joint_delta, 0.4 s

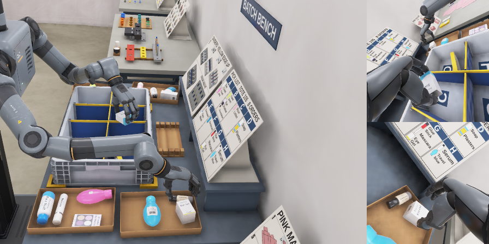R joints 34 44 -14 64 54 -49 -21, 728 -450 104, 19 -10 -98, 94 29 16, 63, tips 16 7 124, 27 86 125, 6 86 125, -16 87 121. L joints 29 21 -41 117 30 -75 13, 514 -56 172, 8 -10 -99, -64 76 -13, 59, tips 16 -10 124, 27 -85 125, 6 -86 125, -16 -84 121. Torso joints 644. Base. Camera 560 -1372 972, 14 84 -52, 99 -10 9

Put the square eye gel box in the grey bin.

R537481489412522540441501t500500500i500500500m500500500r500500500 L652405398310496580574485t503472496i499515499m500510499r500504500 B500500500
